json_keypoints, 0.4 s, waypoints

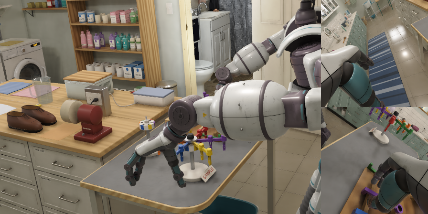R 473 -454 63, 0 1 -100, 20 98 0, 35, tips 22 30 153, 30 85 155, 6 86 155. L 423 601 335, 0 0 -100, -100 0 0, 119, tips 21 14 152, 30 -130 154, 6 -130 154. Base. Camera 3 1582 952, 35 -87 -35, -94 -33 -9
{"right": {"points": [472.6, -454.5, 183.1, 467.1, -480.5, 62.9, 478.0, -427.1, 63.2], "thumb": [21.6, 30.5, 153.1], "index": [29.7, 85.2, 154.7], "middle": [5.9, 85.7, 154.6]}, "left": {"points": [422.7, 601.0, 455.1, 353.2, 601.1, 335.2, 492.2, 601.2, 335.1], "thumb": [21.5, 13.6, 151.9], "index": [29.9, -129.7, 153.6], "middle": [5.8, -130.2, 154.5]}, "base": [0.0, 0.0, 0.000]}

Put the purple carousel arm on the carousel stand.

{"right": {"points": [473.2, -454.7, 169.9, 467.4, -481.0, 49.8, 478.8, -427.2, 50.0], "thumb": [21.8, 30.3, 153.1], "index": [29.7, 85.6, 154.5], "middle": [5.9, 85.6, 154.7]}, "left": {"points": [423.1, 600.9, 455.2, 353.6, 601.0, 335.2, 492.6, 601.0, 335.1]}, "base": [0.1, 0.0, 0.000]}
